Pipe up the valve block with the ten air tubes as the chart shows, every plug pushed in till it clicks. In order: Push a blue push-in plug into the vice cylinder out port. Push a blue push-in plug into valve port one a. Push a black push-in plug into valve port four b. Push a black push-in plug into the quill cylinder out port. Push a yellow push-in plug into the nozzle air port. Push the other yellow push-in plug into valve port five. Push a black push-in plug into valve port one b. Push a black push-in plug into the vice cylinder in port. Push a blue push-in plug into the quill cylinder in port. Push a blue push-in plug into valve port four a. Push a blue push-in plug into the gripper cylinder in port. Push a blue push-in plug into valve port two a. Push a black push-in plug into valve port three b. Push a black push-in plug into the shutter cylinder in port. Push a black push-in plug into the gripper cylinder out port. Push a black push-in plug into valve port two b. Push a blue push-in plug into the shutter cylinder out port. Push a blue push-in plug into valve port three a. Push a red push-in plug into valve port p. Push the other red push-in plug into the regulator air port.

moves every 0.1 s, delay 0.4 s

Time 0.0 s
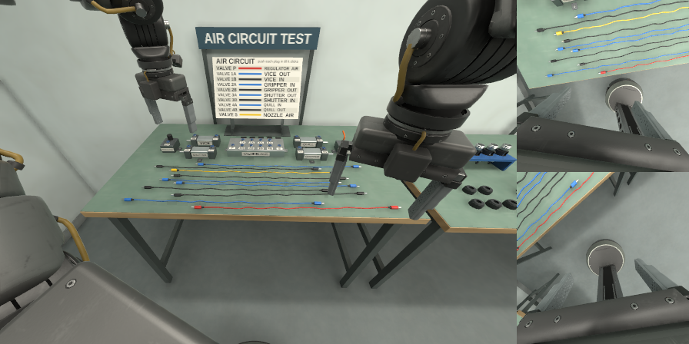C541 R545560299500600500591500459110e579470242 L444561366500600500591500459110e406489316 E524541

hold
R500498500 L500498500
R500495500e500495500 L500495500e500495500
R500489500e500489500 L500489500e500489500
R500484499e500483501 L500484500e499483500
R500479499e500479500 L500479499e500479500
R500475499e500477499 L500474499e501476499
R500472500e499476497 L500471500e502475498
R500474500e499477498 L500474500e502476499
R500477500e500478500 L500478500e501478500
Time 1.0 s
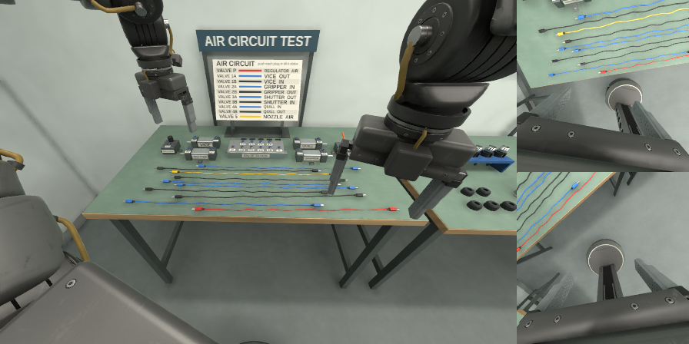C541 R545560299500600500591500459110e579470242 L444561366500600500591500459110e406488316 E524541

R500479500e500479500 L500479499e500479500
R500480500e500479500 L500480500e500479500
R500479500e500478500 L501478500e500479500
R500479500e500478501 L500479500e500478501
R500478500e500478500 L500478499e500478500
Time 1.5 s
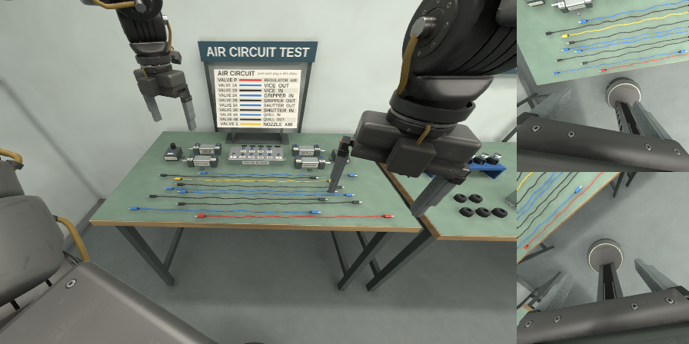C541 R545559299500600500591500459110e579469242 L443560367500600500591500459110e406488315 E524541

R500479499e501479500 L500479499e499479500
R500478500e501478500 L500478500e500479500
R501477500e500478500 L500477500e500478500
R501477500e500478499 L500477500e501478500
R500479499e500479500 L501479500e500479500
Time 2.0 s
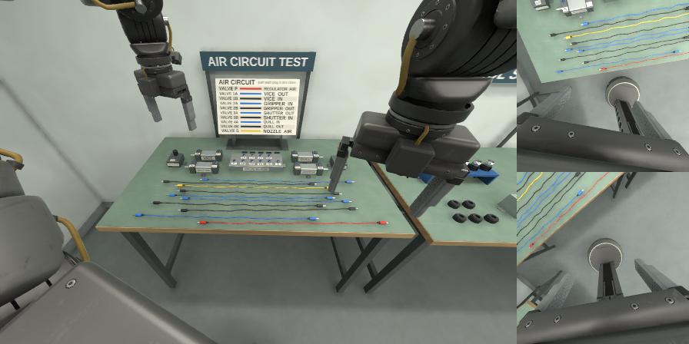C541 R545559299500600500591500459110e579469242 L443560366500600500591500459110e406488315 E524541

R500479500e500479500 L500479500e500479500
R500479500e500478501 L500479500e500479500
R500478500e500478500 L500478500e500478500
R500480500e500478501 L500480499e499479500
R500479500e500478500 L500479499e499478500
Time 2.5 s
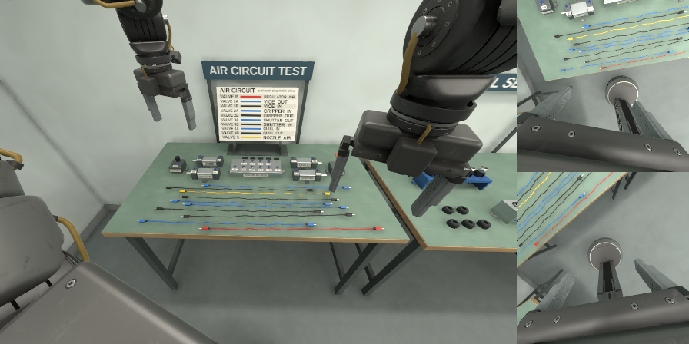C541 R545558299500600500591500459110e579469241 L444559366500600500591500459110e407488315 E524541

R500480499e500478501 L500480500e499479501
R500483499e501479503 L500483500e498481502
R500489500e501486503 L500489500e498487502
Re501493502
R500499500
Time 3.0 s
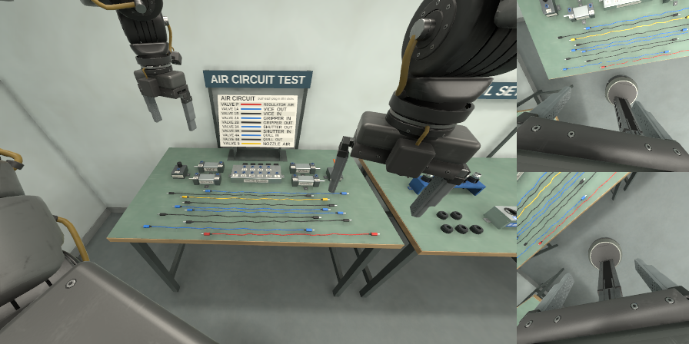C541 R545559299500600500591500459110e579469242 L443560366500600500591500459110e406488315 E524541

hold
hold
hold
hold
B502500506
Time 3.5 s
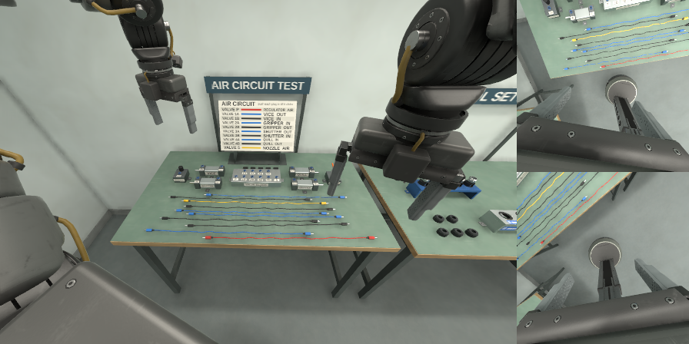C541 R545561299500600500591500459110e580470243 L443562366500600500591500459110e406489316 E524541

B504500518
B507500533
R498500502 L498500501 B511500546
B514501556
L497501501 B515501564
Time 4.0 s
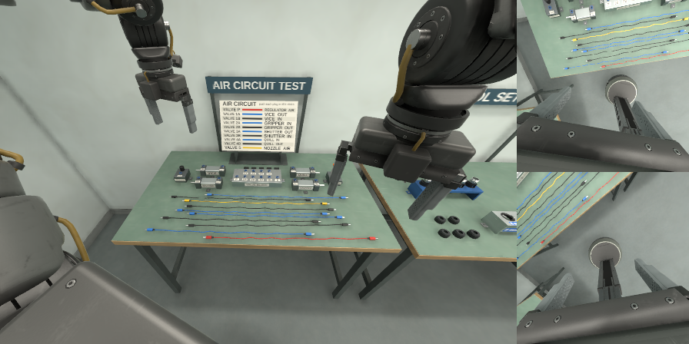C541 R545560299500600500591500459110e579470242 L443561367500600500591500459110e406489317 E524541

R499500501 B517501570
B517501572
B517501572
B517501571
B516501564
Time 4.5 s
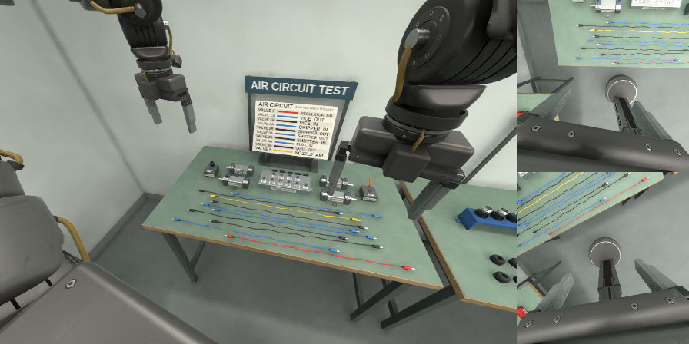C541 R545561299500600500591500459110e580470239 L443562366500600500591500459110e408489317 E524541

B514501558
B511501547
L501499499 B508500533
B505500519
R502499497 L503498498 B503500507
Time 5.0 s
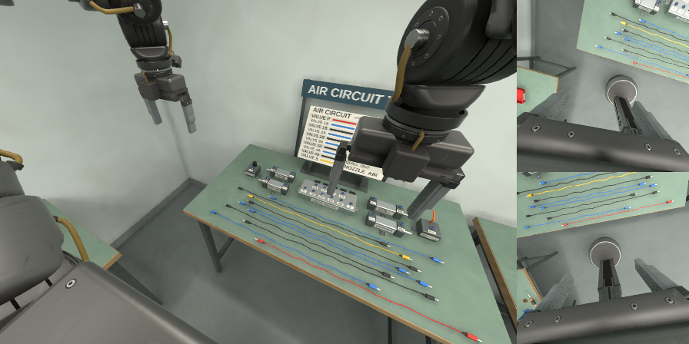C541 R545561299500600500591500459110e580470240 L443562366500600500591500459110e407489317 E524541

R503500497 B509500497
B522500489
B535500483
B546499479
L505504510 B554499475
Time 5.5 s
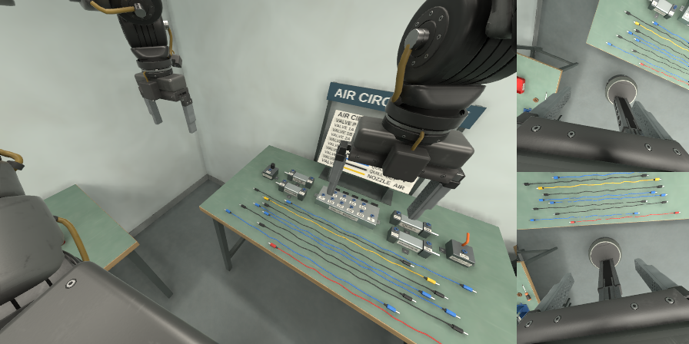C541 R545560299500600500591500459110e580470244 L444561367500600500591500459110e406489317 E524541

B559499473
B561499472
B559499473
B554499475
B545499479
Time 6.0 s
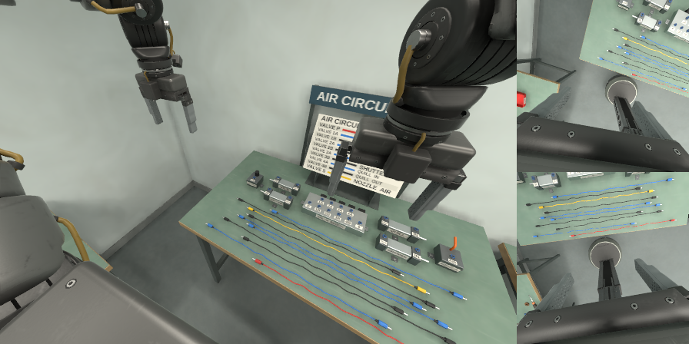C541 R545561299500600500591500459110e578470240 L444562366500600500591500459110e404489311 E524541

R499499498 B534499485
L497499496 B522500491
B509500497
hold
R496497493
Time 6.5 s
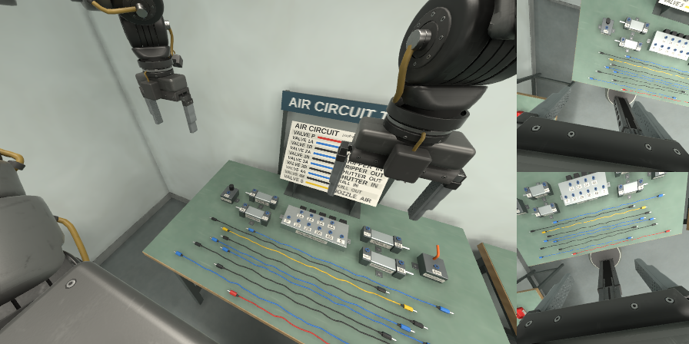C541 R545561299500600500591500459110e578470240 L444562366500600500591500459110e404488312 E524541

hold
hold
hold
E497501
E479509
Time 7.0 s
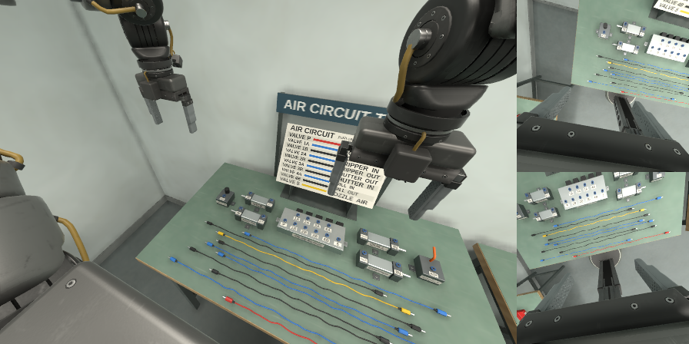C541 R545560299500600500591500459110e580470244 L444561367500600500591500459110e406489317 E524541

E450522
E424534
E414538
E428532
hold
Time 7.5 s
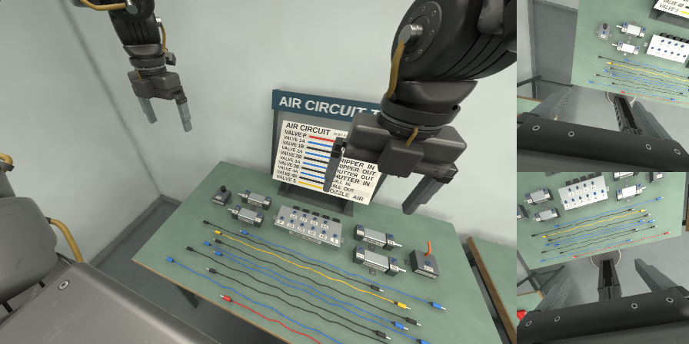C542 R542560301500600500593500463110e579469246 L437561364500600500593500463110e402488311 E521542

hold
hold
hold
hold
hold
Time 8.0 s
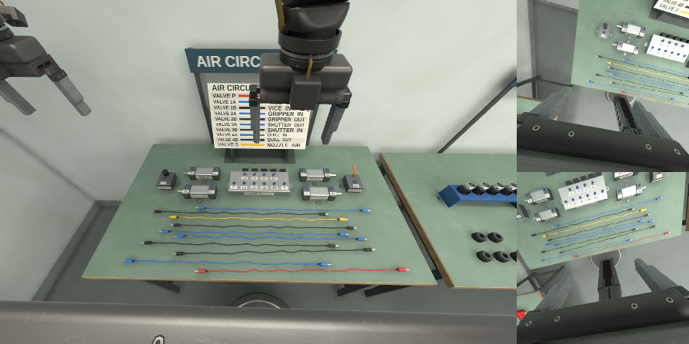C551 R513557313500600500600500499110e567466275 L393558335500600500600500499110e379485273 E501551

hold
B497500500
B487500500
B475500500
B469500500
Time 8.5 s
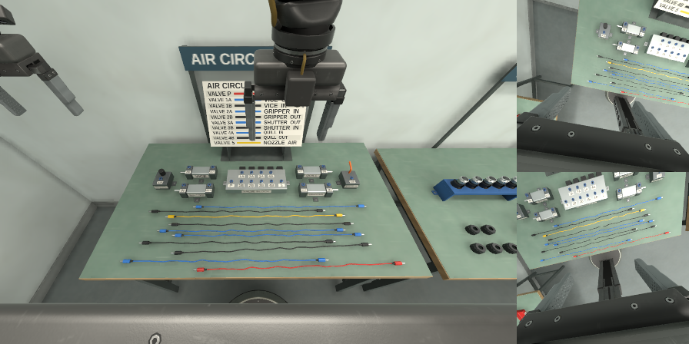C551 R512556313500600500600500500110e567466276 L392558333500600500600500500110e378485272 E500552

B474500501
hold
hold
hold
hold
